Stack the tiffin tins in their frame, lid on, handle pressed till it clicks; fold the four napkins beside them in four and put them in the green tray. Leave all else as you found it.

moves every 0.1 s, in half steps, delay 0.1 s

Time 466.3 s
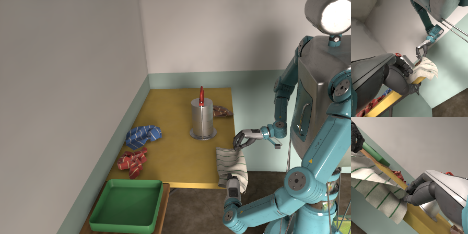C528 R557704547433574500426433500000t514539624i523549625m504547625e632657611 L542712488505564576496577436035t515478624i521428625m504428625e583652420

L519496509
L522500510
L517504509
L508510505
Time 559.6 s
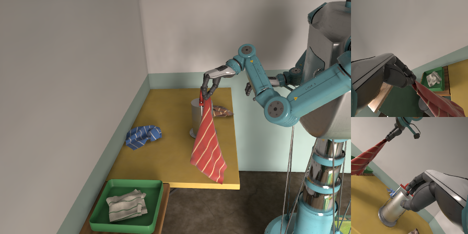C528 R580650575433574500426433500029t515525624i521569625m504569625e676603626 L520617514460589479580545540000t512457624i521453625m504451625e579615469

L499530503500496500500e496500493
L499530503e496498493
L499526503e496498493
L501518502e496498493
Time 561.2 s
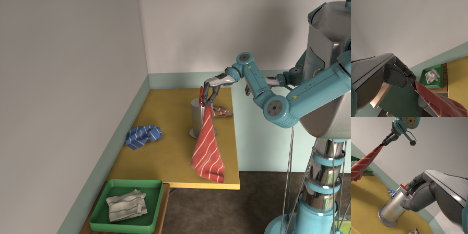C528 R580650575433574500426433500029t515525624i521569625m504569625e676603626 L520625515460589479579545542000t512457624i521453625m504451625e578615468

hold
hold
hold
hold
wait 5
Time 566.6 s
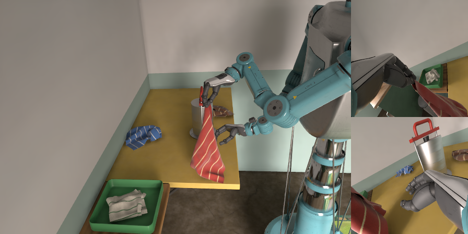C528 R535689542421541454450500586029t515524624i521569625m504569625e636637580 L520625515460589478579545542000t512457624i521453625m504451625e578614468

hold
hold
hold
R499500498
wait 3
R490502494t500496500i500504500m500505500
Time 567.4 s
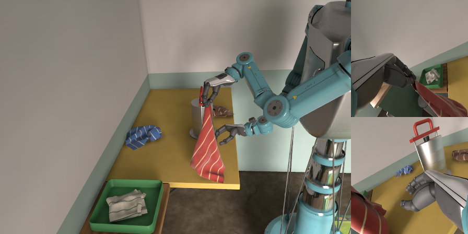C528 R535689542421541454450500586029t515524624i521569625m504569625e636637580 L520625515460589478579545542000t512457624i521453625m504451625e578614468

R480506486m500504500
R470506476t500491500i500509500m500509500
R464506470t500497500i500503500m500503500
R466506467t500493500i500506500m500507500
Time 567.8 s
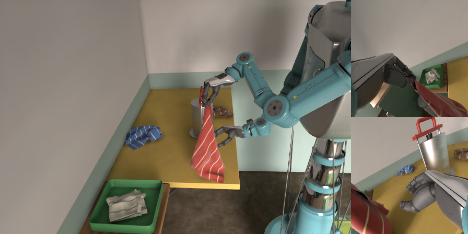C528 R531689539421541454450500586038t515520624i521574625m504573625e632637576 L520625515460589478579545542000t512457624i521453625m504451625e578614468

R470506464t500498500i500502500m500502500
R477504465t500492500i500507500m500507500
R484502465i500506500m500506500
R491500468
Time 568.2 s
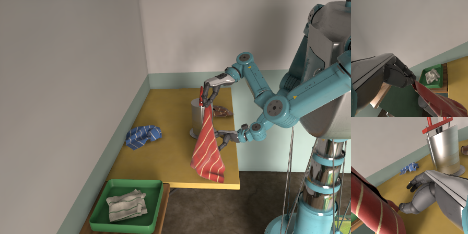C528 R525691532421541454450500586049t515515624i521579625m504579625e624635567 L520625515460589478579545542000t512457624i521453625m504451625e578614468

R493500472e480492482
R494500474e477492485
R495500475e480490482
R491500480e482490481
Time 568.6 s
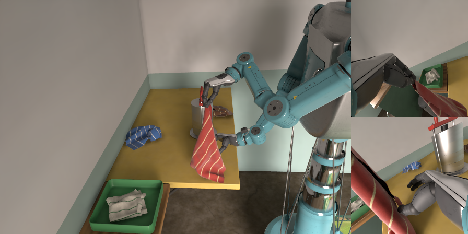C528 R523691525421541454450500586059t515510624i521584625m504584625e620634562 L520625515460589478579545542000t512457624i521453625m504451625e577615468

R486500485e480488482
R484500493e478488487
R482500501m500499500e479488492
R480500505e478488494
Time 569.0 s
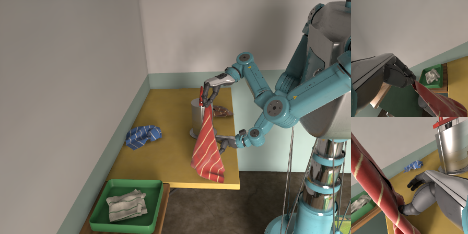C528 R520691522421541454450500586059t515510624i521584625m504584625e615631559 L520625515460589478579545542000t512457624i521453625m504451625e578615468

R481500507e480490493
R485500506e484490496
R489500504e487492498
Re493496500
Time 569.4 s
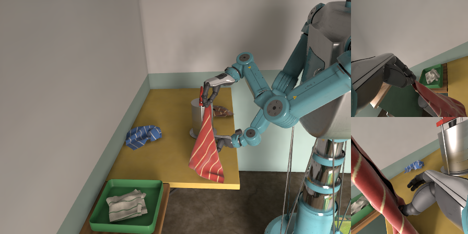C528 R516691523421541454450500586059t515510624i521584625m504583625e611629557 L520625515460589478579545542000t512457624i521453625m504451625e578615468

R498500501
hold
hold
hold
R506496499
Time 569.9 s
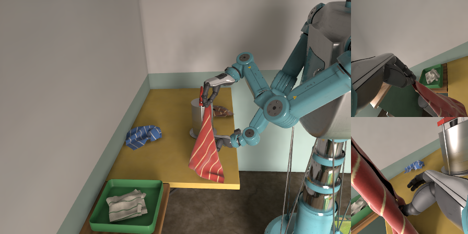C528 R516691524421541454450500586059t515510624i521584625m504583625e610629557 L520625515460589478579545542000t512457624i521453625m504451625e577615468

R514494496
R521490497e513510530
R525484495e509508534
R518476494e505504536
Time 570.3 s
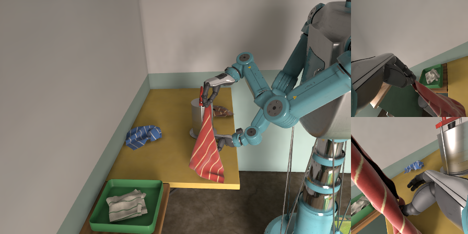C528 R518689523421541454450500586059t515510624i521584625m504583625e612630561 L520625515460589479579545542000t512457624i521453625m504451625e577615468

R510470494e505504532
R503464494e505504527
R503462494e504504523
R501460495
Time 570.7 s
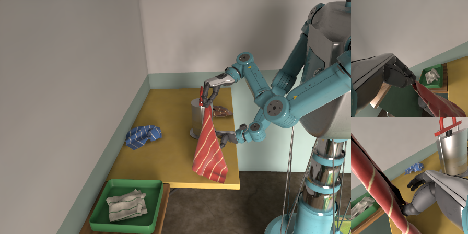C528 R521683522421541454450500587059t515510624i521584625m504583625e613631568 L520625515460589478579545542000t512457624i521453625m504451625e578615468

R501460495
R497466495
R494472497
R487482501
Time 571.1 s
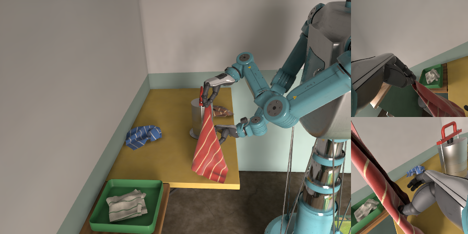C528 R521675521421541454450500587059t515510624i521584625m504583625e614632572 L520625515460589479579545542000t512457624i521453625m504451625e577615468

R480492505
R477496504
R479498503
R480500505
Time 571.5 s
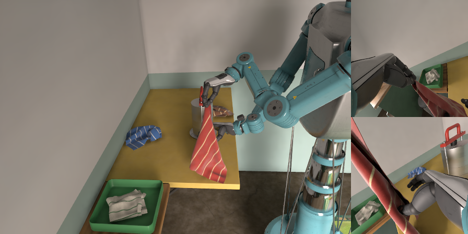C528 R517672521421541454450500586059t515510624i521584625m504583625e612631572 L520625515460589478579545542000t512457624i521453625m504451625e577615468

R481504507t500501500i500499500
R485512506
R492520507t500502500
R495524508t500501500m500499500
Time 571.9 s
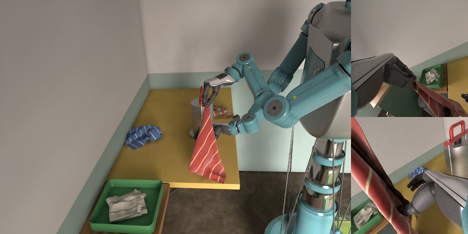C528 R513673523421541454450500586058t515510624i521583625m504583625e610629570 L520625515460589478579545542000t512457624i521453625m504451625e577615468

R498526508t500502500i500499500m500500501
R499526505t500501500m500499500
R499526505
R499526505
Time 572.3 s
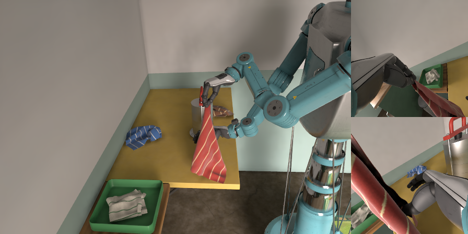C528 R513679524421541454450500586056t515511624i521582625m504583626e610629568 L520625515460589478579545542000t512457624i521453625m504451625e578615468

R500526504
R500526504t500501500i500499500m500499500e488492484
R499526505m500500501e485490483
R500526504t500505500i500497500m500499500e488490477
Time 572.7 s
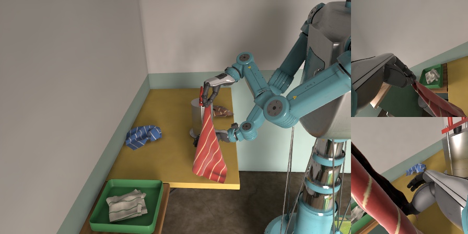C528 R513685525421541454450500586055t515512624i521582625m504582625e608628564 L520625515460589478579545542000t512457624i521453625m504451625e578615468

R500524504t500501500i500499500m500498500e491490473
R499520503t500504500i500497500e492492475
R499514503t500499500i500500501m500499500e495496480
R500508500
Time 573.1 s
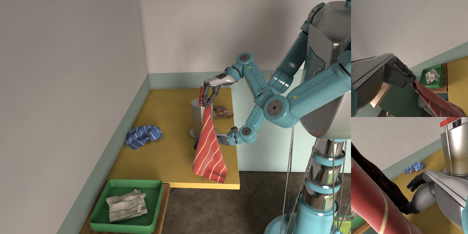C528 R513690526421541454450500586051t515514624i521580625m504581625e606626559 L520625515460589478579545542000t512457624i521453625m504451625e578615468

Ri500501500
hold
hold
hold
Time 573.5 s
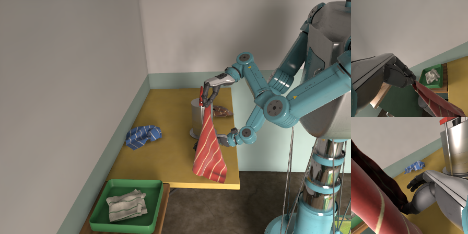C528 R513691526421541454450500586051t515514624i521580625m504580625e606626557 L520625515460589478579545542000t512457624i521453625m504451625e578615468

hold
R504502500t500505500i500495500m500495500
R511504498t500504500i500497500m500499500
R513504499t500502500i500498500m500498500
R513504499t500505500i500495500m500495500
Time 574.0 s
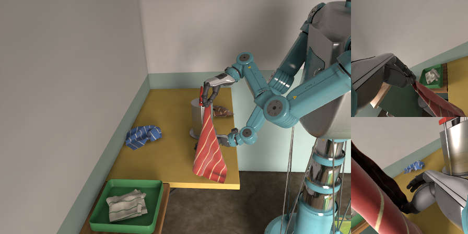C528 R514691526421541454450500586046t515516624i521577625m504578625e606626558 L520625515460589478579545542000t512457624i521453625m504451625e578615468

R511504498t500510500i500490500m500488500
R509502495t500511500i500488500m500488500
R509500492t500510500i500488500m500488500
R507500491t500510500i500489500m500494500
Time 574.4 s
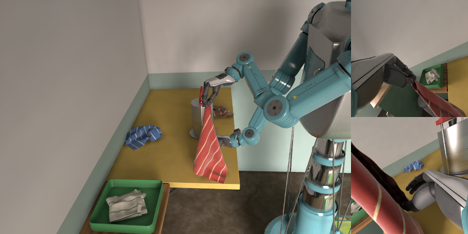C528 R516692525421541454450500586029t515524624i521569625m504569626e608627559 L520625515460589478579545542000t512457624i521453625m504451625e578615468

R507500491t500509500i500495500m500495500
R505500492t500503500i500495500m500494500
R503500494t500503500i500495500
R503500494t500503500i500495500m500494500
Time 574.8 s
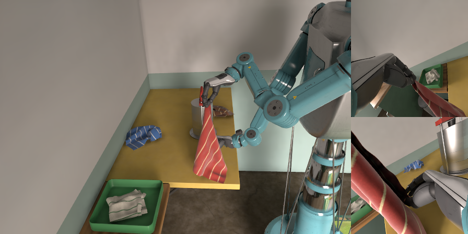C528 R517692524421541454450500586011t516534624i521560625m504561626e609628559 L520625515460589478579545542000t512457624i521453625m504451625e578615468

Ri500494500m500494500
Rt500504500i500494500m500494500
Rt499504500i500494500m500494500
Rt499504500i500494499m500494500
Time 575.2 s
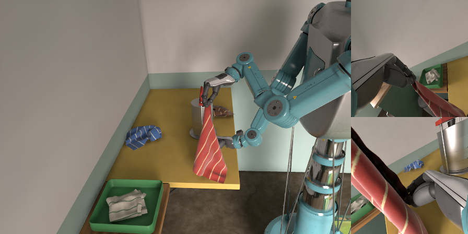C528 R518692523421541454450500586001t516537624i521553626m504553626e609628558 L520625515460589478579545542000t512457624i521453625m504451625e578615468

Rt500506500i500494498m500494499
Rt500507500
Rt500509497i499494498m500496498
Rt501517494i498490496m500495497
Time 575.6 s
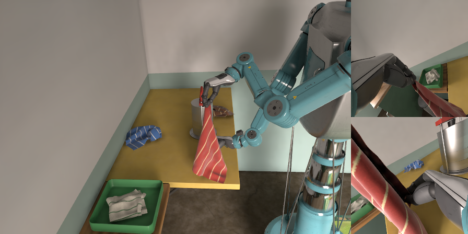C528 R518692523421541454450500586000t515536626i522550626m504548626e609628558 L520625515460589479579545542000t512457624i521453625m504451625e578615468

Rt502522491i498486494m501493496
Rm501494497
Rt503522492
hold
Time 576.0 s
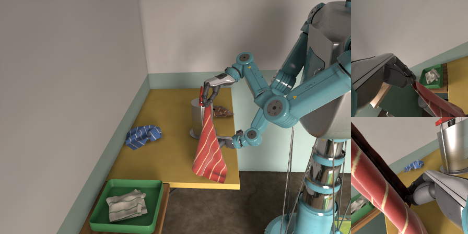C528 R518692523421541454450500586000t514537625i522549625m504547625e609628558 L520625515460589478579545542000t512457624i521453625m504451625e578615468

hold
hold
hold
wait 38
R505490513507498500500 L500500496504506502500e493500481
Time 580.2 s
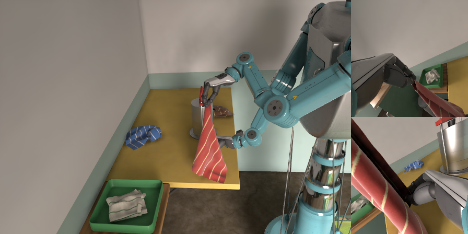C528 R518692523421541454450500586000t515537625i523549625m504547625e609628558 L520625515460589478579545542000t512457624i521453625m504451625e578615468

R514480527514494501500e508510572 L500500488506514506500
R522472541522490501500e511508593 L502500480509522507500
R526464545529488502500e516504598 L505502476511526507500
R529458545531488501500e519498595 L507502473512528509500
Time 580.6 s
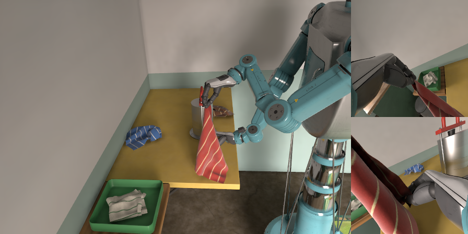C528 R520688528423545455447492584000t515537625i523549625m504547625e610630571 L520625513456589486581546536000t512457624i521453625m504451625e577616460

R528454544532488502500e517492588 L507502473513530511500
R527454542532488502500e512486579 L509502472513530511500
R527454538532488502500 L512504470512530509500
R527452533533486501500 L517506469512530509500
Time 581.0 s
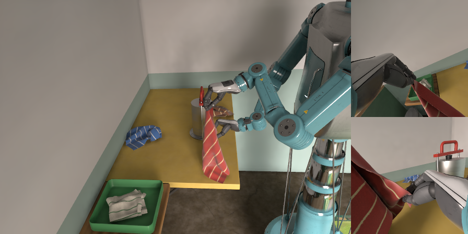C528 R527679538426555461440473575000t514537625i523549625m504547625e614628590 L521625508448585505584550522000t512457624i521453625m504450625e580620442

R526450531533486501500 L518508468512528509500
R526450529532488502500 L520510467511528510500
R525450527532488502500 L523510468511528510500e535478405
R525450522533488501500 L526512469512526509500
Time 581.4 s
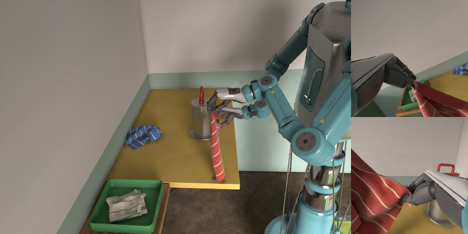C528 R533669545429563468433456560000t514537625i523549625m504547625e617623603 L525627502446581523584554508000t512457624i521453624m504450625e586619422

R527452519532488500500 L525512471511526507500
R527452514531488501500 L522512475510524506500
R524450509532486502500e495468535 L521510476509524507500
R520450507533486501500 L519510477510522508500
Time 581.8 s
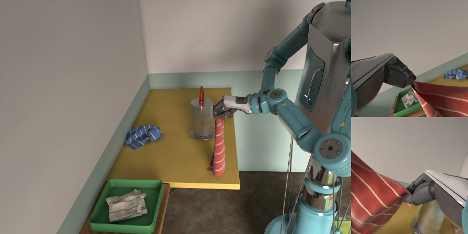C528 R539658549432570478429443541000t514538625i523549625m504547625e618617613 L530629496447575540581559497000t511457624i521453625m504450625e594614405

R519450505533488501500 L518510480510520508500
R521450504533488501500 L519512482509520507500
R523450503532488500500 L521512481508520505500
R529454502531488501500 L527514479508520505500
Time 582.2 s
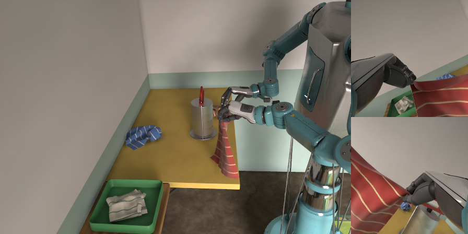C528 R544647551433573490426435519000t514538625i523549625m504547625e617611619 L534631492451569553576563489000t511457624i521453625m504450626e601608395

R536456502529490502500 L534518480508518505500
R540470502519494500500 L540518486505512504500e535492481
R540488502507496500500 L543516491e529494485
R535498500 L538514494
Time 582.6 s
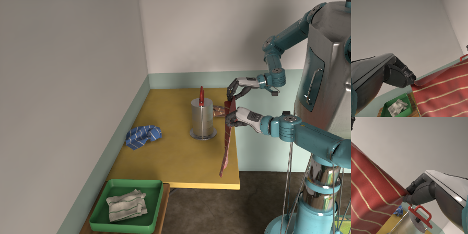C528 R551639552433574500426433501000t514538625i523549625m504547625e618607623 L542634488455565562572567482000t511457624i521453624m504449626e609605389

R532500500500500500500 L534512494
R534500499 L534512494
R532500500 L535512496
R527500498 L528508497
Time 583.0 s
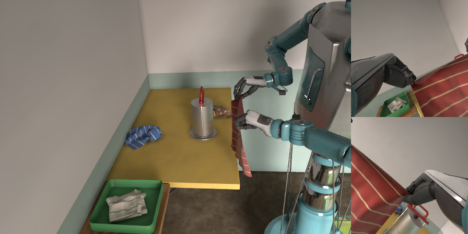C528 R559638552433574500426433500000t514538625i523549625m504547625e621608624 L550637487455565562572567482000t511457624i521453624m504449626e615605387

R518502499 L520506498
R509500499 L511504498
hold
R500500500
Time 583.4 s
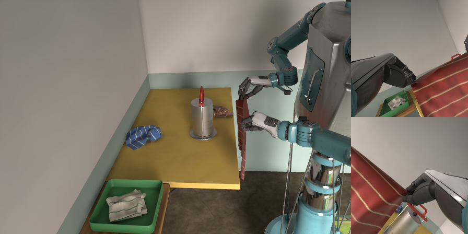C528 R563638551433574500426433500000t514538625i523549625m504547625e623609624 L554638487455565562572567482000t511457624i521453624m504449626e617605387

hold
hold
hold
hold
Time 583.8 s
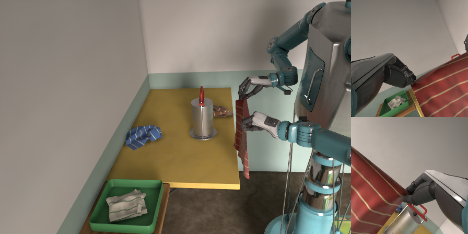C528 R563638551433574500426433500000t514538625i523549625m504547625e623609624 L554638487456565562572567482000t511457624i521453624m504449626e617605387

hold
hold
hold
hold
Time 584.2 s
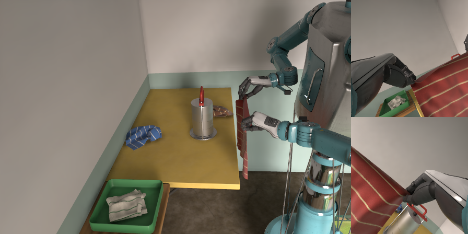C528 R563638551433574500426433500000t514538625i523549625m504547625e623609624 L554638487456565562572567482000t511457624i521453624m504449626e617605387

hold
hold
hold
hold
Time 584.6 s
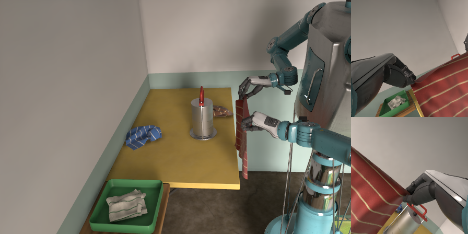C528 R563638551433574500426433500000t514538625i523549625m504547625e623609624 L554638487456565562572567482000t511457624i521453624m504449626e617605387

hold
hold
hold
hold
